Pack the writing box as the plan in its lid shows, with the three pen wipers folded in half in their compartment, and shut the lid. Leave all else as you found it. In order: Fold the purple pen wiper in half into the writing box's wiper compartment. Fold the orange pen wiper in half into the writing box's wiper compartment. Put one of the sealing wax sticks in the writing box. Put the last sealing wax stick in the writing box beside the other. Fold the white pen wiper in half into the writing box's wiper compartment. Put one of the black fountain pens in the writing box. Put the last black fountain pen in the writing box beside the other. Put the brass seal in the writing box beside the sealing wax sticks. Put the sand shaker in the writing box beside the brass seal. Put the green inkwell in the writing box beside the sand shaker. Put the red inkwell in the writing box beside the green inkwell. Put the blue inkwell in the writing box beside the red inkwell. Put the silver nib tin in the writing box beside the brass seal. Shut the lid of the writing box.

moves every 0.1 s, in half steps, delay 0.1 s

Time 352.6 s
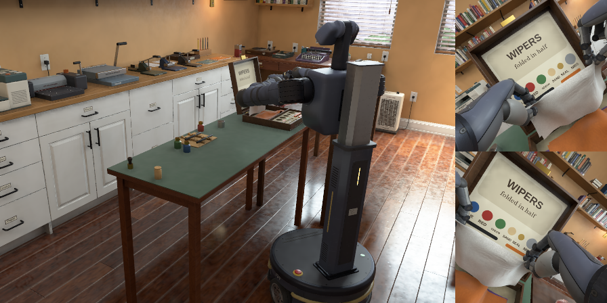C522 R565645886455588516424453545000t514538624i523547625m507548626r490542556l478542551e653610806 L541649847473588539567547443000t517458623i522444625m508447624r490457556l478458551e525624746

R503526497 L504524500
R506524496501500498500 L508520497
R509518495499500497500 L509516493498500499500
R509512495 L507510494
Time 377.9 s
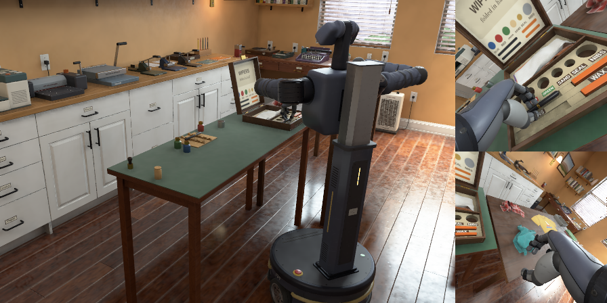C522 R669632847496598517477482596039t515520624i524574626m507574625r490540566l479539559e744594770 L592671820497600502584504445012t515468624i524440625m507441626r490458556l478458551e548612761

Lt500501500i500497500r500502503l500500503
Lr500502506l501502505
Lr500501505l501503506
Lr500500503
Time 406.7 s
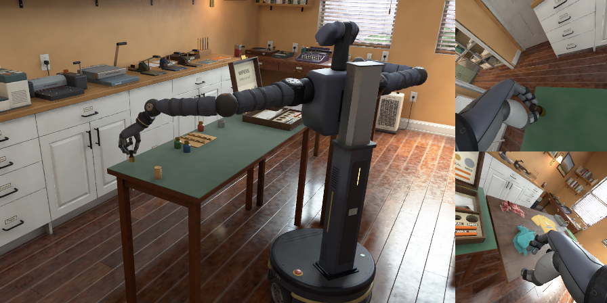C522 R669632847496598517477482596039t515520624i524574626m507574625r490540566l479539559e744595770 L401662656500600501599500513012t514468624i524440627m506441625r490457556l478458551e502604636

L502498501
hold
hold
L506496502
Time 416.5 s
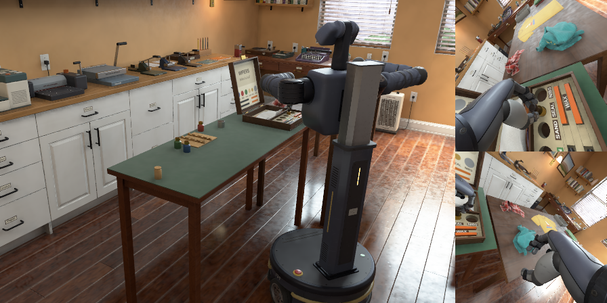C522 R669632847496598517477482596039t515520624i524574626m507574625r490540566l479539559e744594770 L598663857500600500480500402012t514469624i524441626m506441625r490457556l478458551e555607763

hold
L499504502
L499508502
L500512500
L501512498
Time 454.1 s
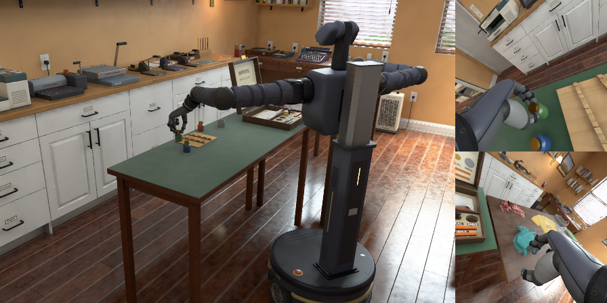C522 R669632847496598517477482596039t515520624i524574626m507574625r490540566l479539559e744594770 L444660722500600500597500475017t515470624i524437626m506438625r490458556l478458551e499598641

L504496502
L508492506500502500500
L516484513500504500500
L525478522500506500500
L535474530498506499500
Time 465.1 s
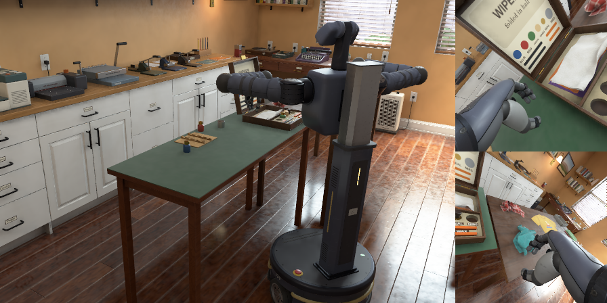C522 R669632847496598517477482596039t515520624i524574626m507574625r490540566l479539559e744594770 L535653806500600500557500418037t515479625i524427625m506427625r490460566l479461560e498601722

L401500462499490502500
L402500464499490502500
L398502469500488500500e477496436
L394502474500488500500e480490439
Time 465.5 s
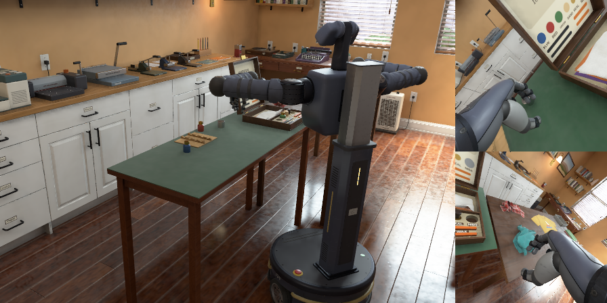C522 R669632847496598517477482596039t515520624i524574626m507574625r490540566l479539559e744594770 L514653798500600500563500423037t515479625i524427625m506427625r490460566l479461560e491601707

L390504477500488500500
L392506478500488500500
L395504481500490500500
L403506482500490500500
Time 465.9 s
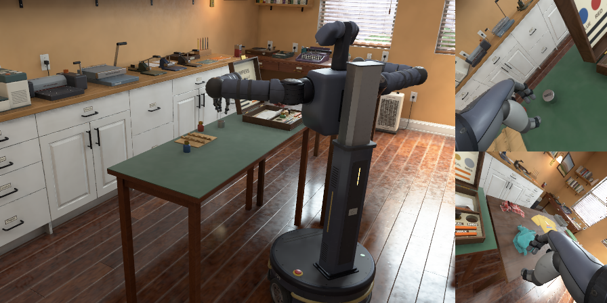C522 R669632847496598517477482596039t515520624i524574626m507574625r490540566l479539559e744594770 L491654793500600500569500428037t515479625i524427625m506427625r490460566l479461560e489601696

L411508484500492500500
L424510485499492502500
L435512485499492502500e498500488
L446516488502494501500e498496488
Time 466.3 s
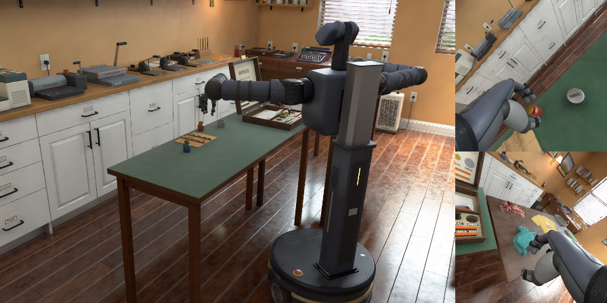C522 R669632847496598517477482596039t515520624i524574626m507574625r490540566l479539559e744594770 L474657790500600499574499432037t515479625i524427625m506427625r490460566l479461560e488602692

L458518491502496501500e499502491
L470516494
L482512497500498500500
L490506498
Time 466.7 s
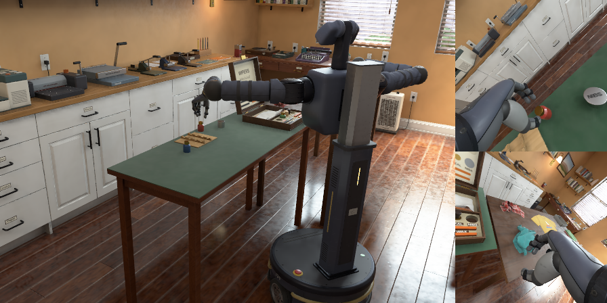C522 R669632847496598517477482596039t515520624i524574626m507574625r490540566l479539559e744594770 L467660789500600500575500434037t515479625i524427625m506427625r490460566l479461560e488602691

hold
hold
hold
L501504498
L500510500
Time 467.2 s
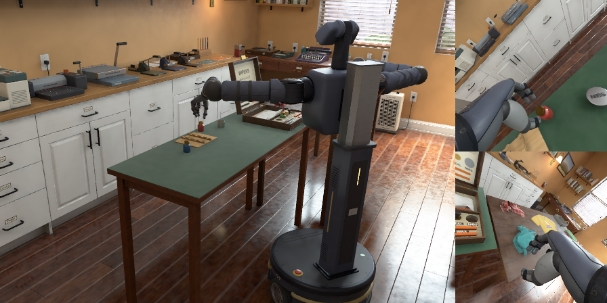C522 R669632847496598517477482596039t515520624i524574626m507574625r490540566l479539559e744594770 L467660788500600500575500434037t515479625i524427625m506427625r490460566l479461560e488603691

L500518500
L498522499
L499526497
L500526500
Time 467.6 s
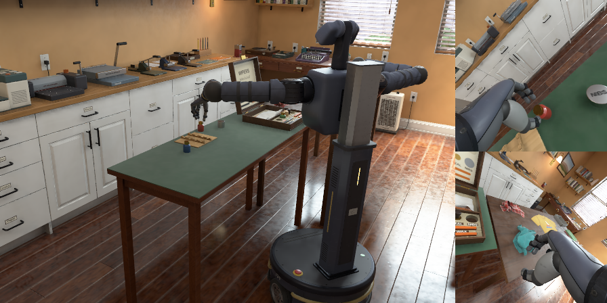C522 R669632847496598517477482596039t515520624i524574626m507574625r490540566l479539559e744594770 L467665788500600500575500434037t515479625i524427625m506427625r490460566l479461560e488604692

L502524501
L500518500
L500512500
L500506500
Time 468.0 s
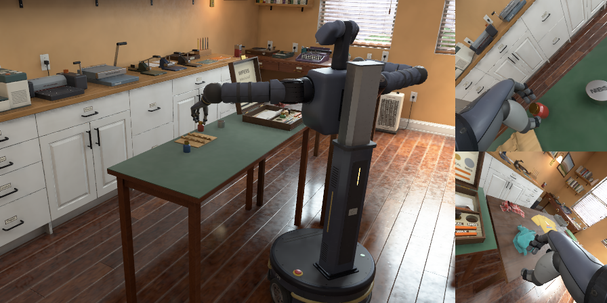C522 R669632847496598517477482596039t515520624i524574626m507574625r490540566l479539559e744594770 L467669788500600500575500434037t515479625i524427625m506427625r490460566l479461560e489606692

hold
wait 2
Lt500494500i500505500m500505500
hold
Lt500494500i500505500m500505500
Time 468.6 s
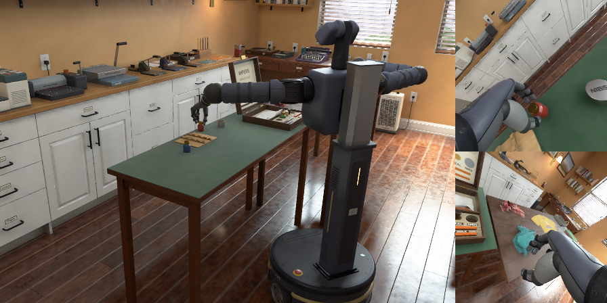C522 R669632847496598517477482596039t515520624i524574626m507574625r490540566l479539559e744594770 L467669788500600500575500434031t515476625i524429626m506430626r490460566l479461560e489606692

Lt500495500i500506500m500505500
Lt500495500i500505500m500505500
Lt500495500i500506500m500505500
Lt500500499i500506500
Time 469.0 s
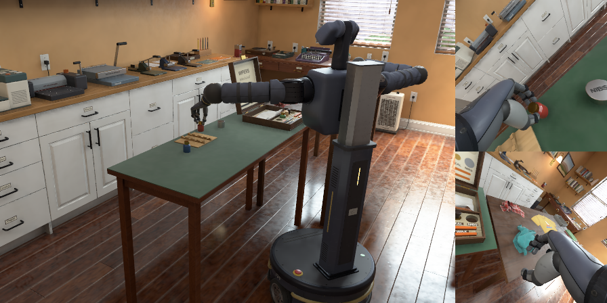C522 R669632847496598517477482596039t515520624i524574626m507574625r490540566l479539559e744594770 L467669788500600500575500434020t515471625i524436626m506436626r490460566l479461560e489606692

Lt500496499i499502500m500502499
Lt501489497i499503498m500504498r500500499l500500499
Lt502483496i499504498m500505498r500500497l501500497
Lt501487496
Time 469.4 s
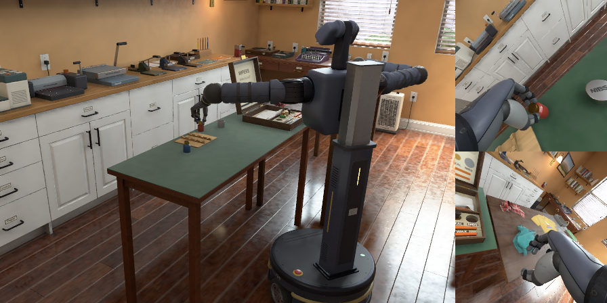C522 R669632847496598517477482596039t515520624i524574626m507574625r490540566l479539559e744594770 L467669788500600500575500434018t515470625i524437625m506437626r490460565l479461559e489606692

Lt501489497r500500497l501499497
Lr500500497l501500497
Lt501489497l500500498
Lt501488497r500500497l500500498
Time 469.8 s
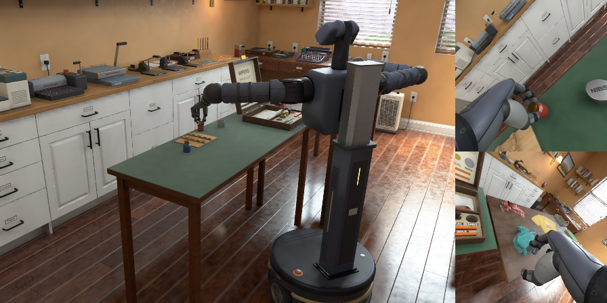C522 R669632847496598517477482596039t515520624i524574626m507574625r490540566l479539559e744594770 L467669788500600500575500434018t515470624i524437625m506437626r490460561l479461555e489606692

Li499506498m500506497l500500498
Lr500499497l500499498
Lt501487496l500499498
L500498500
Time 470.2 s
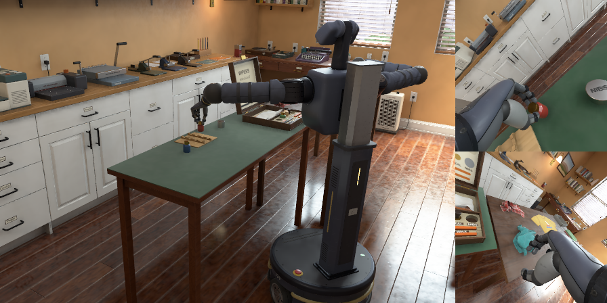C522 R669632847496598517477482596039t515520624i524574626m507574625r490540566l479539559e744594770 L467669788500600500575500434017t515470625i524437625m506437625r490459558l479460552e489606692

L500494500r500499499l500499499
L500488500
L502482501r500499499l500499499
L503474499499502502500
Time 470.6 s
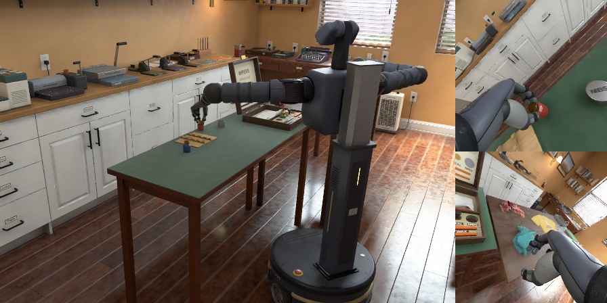C522 R669632847496598517477482596039t515520624i524574626m507574625r490540566l479539559e744594770 L467667788500600500575500434017t515469624i524437625m506437625r490458557l478459551e489605692

L509466499
L519456502500504500500t501485496i499507498m500507497r499499499
L529454504
L535460504500504500500e499484497
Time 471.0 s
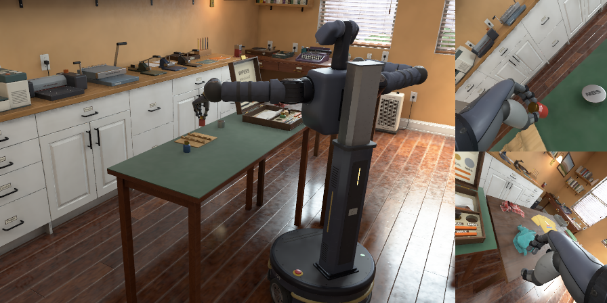C522 R669632847496598517477482596039t515520624i524574626m507574625r490540566l479539559e744594770 L470659789500600500574500432017t515469624i524437625m507437625r490458556l478458551e488603691

L545470506500506500500m499508497r500499500e499484502
L553480508500508500500
L565486511500508500500
L577486513500508500500
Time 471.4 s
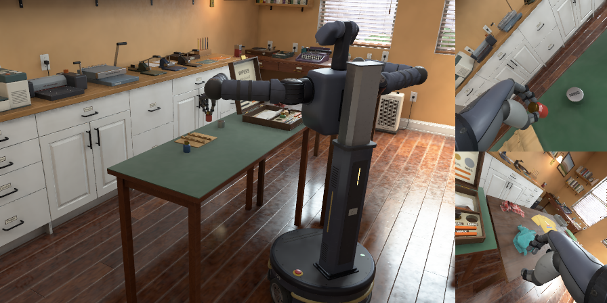C522 R669632847496598517477483596039t515520624i524574626m507574625r490540566l479539559e744594770 L481654790499600500570501429017t515469624i524437625m506437625r490457556l478458551e488601692

L587488516500510500500
L592488518500512500500
L596490520498512499500e506492537
L600492521498510499500e509492545
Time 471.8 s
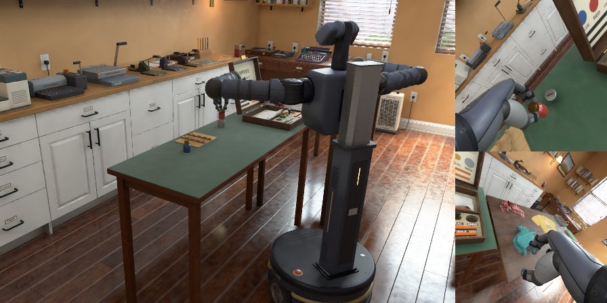C522 R669632847496598517477482596039t515520624i524574626m507574625r490540566l479539559e744594770 L501652794499600500564501423017t515469624i524437625m506437625r490457556l478458551e489600698

L597496522500510500500e510494548
L593498522500510500500
L589498521500510500500
L589498521501512498500
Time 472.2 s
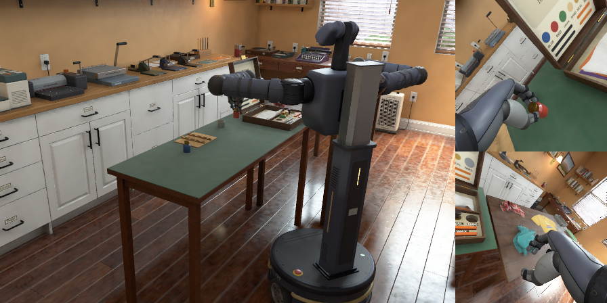C522 R669632847496598517477482596039t515520624i524574626m507574625r490540566l479539559e744594770 L521651799499600500559501419017t515469624i524437625m506437625r490457556l478458551e492600709

L589500521499512497500
L588500523498510499500e528498562
L590502523500510500500e533498564
L589500525500512500500e536498563
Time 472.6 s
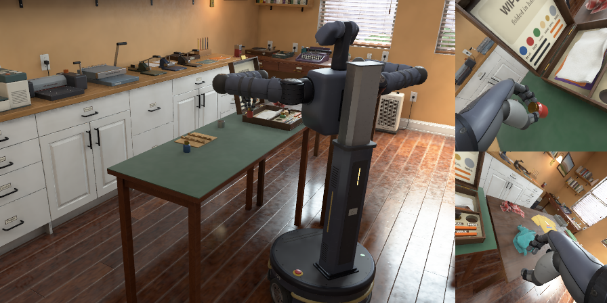C522 R669632847496598517477482596039t515520624i524574626m507574625r490540566l479539559e744594770 L540651804499600500552500415017t515469624i524437625m506437625r490457556l478458551e498600722

L587502526500512500500e536498559
L582502527500510500500
L577502529501508498500
L571502533501508498500
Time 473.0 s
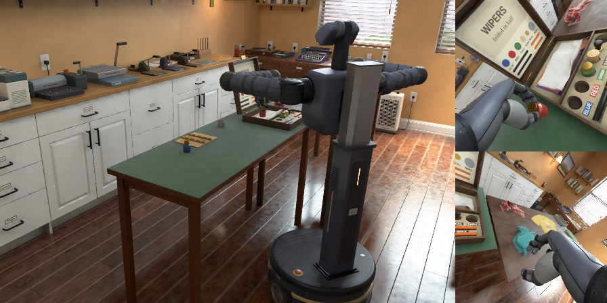C522 R669632847496598517477482596039t515520624i524574626m507574625r490540566l479539559e744594770 L558652809500600500545500411017t515469624i524437625m506437625r490457556l478458551e507601735

L565502537500508500500
L561504541502506501500
L555506543502504501500e548498545
L552508542500504500500
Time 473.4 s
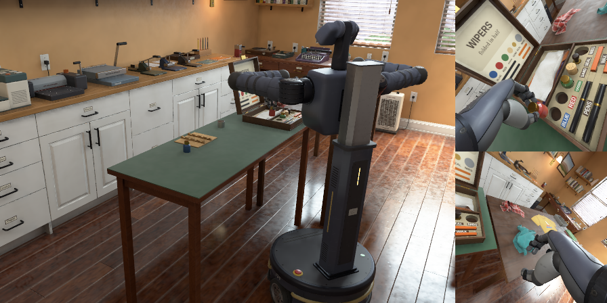C522 R669632847496598517477482596039t515520624i524574626m507574625r490540566l479539559e744594770 L571653818499600500541500409017t515469624i524437625m506437625r490457556l478458551e517601745

L544510539
L534516532501502498500
L522518525
L514520517
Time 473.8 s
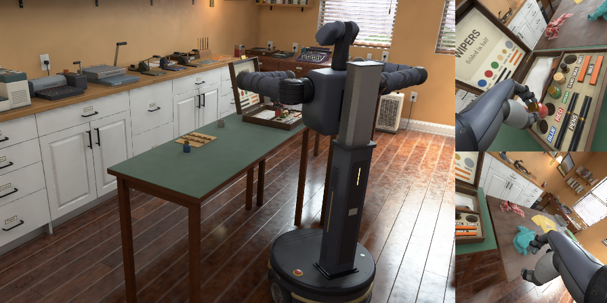C522 R669632847496598517477482596039t515520624i524574626m507574625r490540566l479539559e744594770 L578656825500600500540500408017t515469624i524437625m506437625r490457556l478458551e525603751

L510518511502500501500
L505514504
L502506501
L500502500
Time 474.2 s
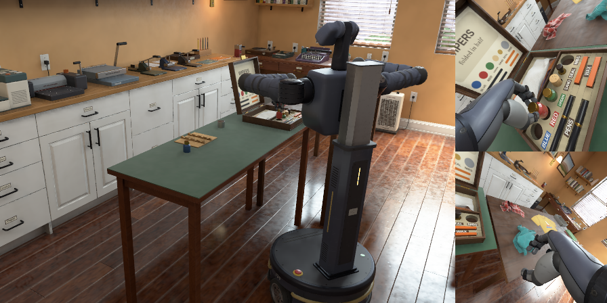C522 R669632847496598517477482596039t515520624i524574626m507574625r490540566l479539559e744594770 L580659827500600500540500408017t515469624i524437625m506437625r490457556l478458551e527605752

hold
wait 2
L499502497
L500504496502500501500
L502506496
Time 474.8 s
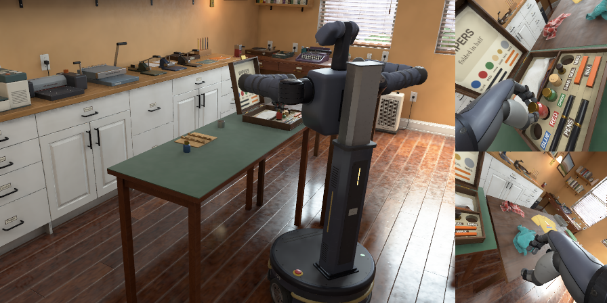C522 R669632847496598517477482596039t515520624i524574626m507574625r490540566l479539559e744594770 L580660826499600501540501408017t515469624i524437625m506437625r490457556l478458551e527606752

L501508498
L500508500
L500506500
L500506500
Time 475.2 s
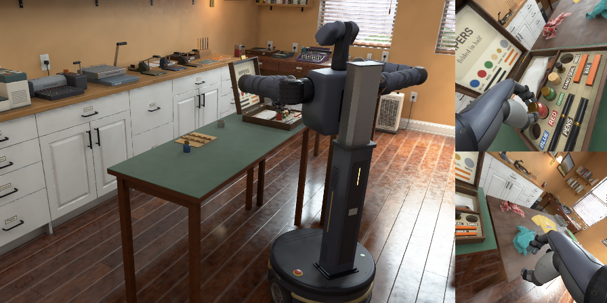C522 R669632847496598517477482596039t515520624i524574626m507574625r490540566l479539559e744594770 L580662826499600501540501408017t515469624i524437625m506437625r490457556l478458551e527607752

L501506498
hold
hold
hold
L500504500
